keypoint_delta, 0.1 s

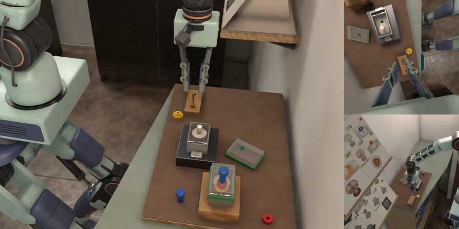R 54 554 742, 0 100 0, -99 0 15, 24. Camera 669, 0 66 75, 100 0 0

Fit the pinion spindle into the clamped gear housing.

R499507509500499501500499501
